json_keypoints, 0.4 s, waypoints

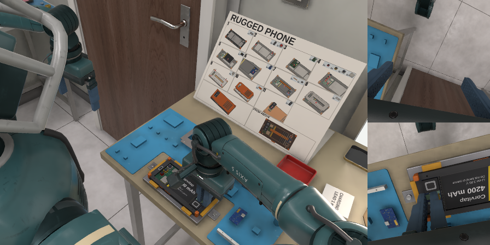R 360 -170 872, 0 0 -100, -1 100 0, 7. L 305 231 982, 0 1 -100, -18 98 1, 110. Base. Camera 15 -400 1495, 55 49 -68, 68 -73 3
{"right": {"points": [360.0, -169.6, 992.4, 360.4, -183.4, 872.4, 360.1, -156.5, 872.3]}, "left": {"points": [304.9, 230.4, 1102.2, 293.2, 295.4, 982.7, 316.9, 167.5, 981.6]}, "base": [0.0, 0.0, 0.000]}

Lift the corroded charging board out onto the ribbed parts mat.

{"right": {"points": [360.2, -171.0, 1006.5, 360.4, -183.1, 886.5, 360.2, -159.1, 886.4]}, "base": [-0.1, 0.1, 0.000]}
